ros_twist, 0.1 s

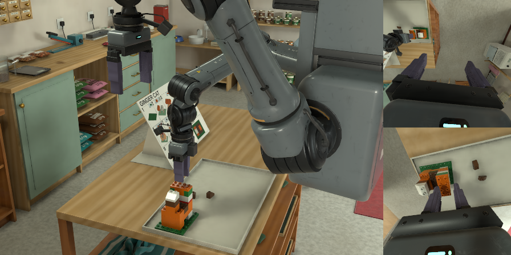R 484 -44 154, 0 0 -100, 16 -99 0, 33. L 440 230 533, 0 0 -100, 0 100 0, 94. Base. Camera -202 997 831, 49 -78 -38, -85 -53 0

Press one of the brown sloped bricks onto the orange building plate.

right_twist: {linear: {x: 0.065, y: -0.220, z: -0.083}, angular: {x: 0.01, y: -0.01, z: 0.33}}
right_gripper: {position: 0.024}
left_twist: {linear: {x: 0.000, y: 0.000, z: 0.000}, angular: {x: 0.00, y: 0.00, z: 0.00}}
left_gripper: {position: 0.094}
cmd_vel: {linear: {x: 0.000, y: 0.000}, angular: {z: 0.00}}
